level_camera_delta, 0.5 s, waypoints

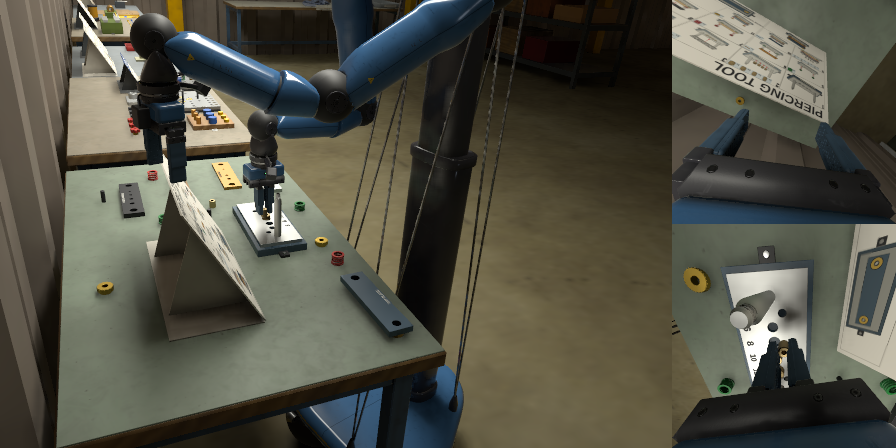R -156 610 1305, 0 100 2, -87 1 -49, 15. L -290 365 941, 0 100 0, 61 0 -79, 94. Base. Camera 691, 2 44 90, 100 -5 0

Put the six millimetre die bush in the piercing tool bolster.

R523518491498500500485 L499500500 B500500500
